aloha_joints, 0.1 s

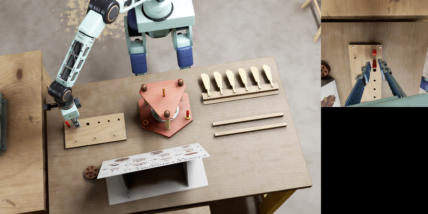R joints 44 55 3 65 -3 60 34, 499 -431 65, 0 -1 -100, -97 -26 0, 29. Torso joints 395. Base. Camera 1286 -96 1747, -43 2 -90, 14 99 -4
[0.770, 0.956, 0.055, 1.136, -0.058, 1.043, 0.598, 0.21, 0.395, 0.000, 0.000, 0.000]

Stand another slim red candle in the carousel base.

[0.769, 0.956, 0.055, 1.136, -0.058, 1.043, 0.598, 0.00, 0.395, 0.000, 0.000, 0.000]
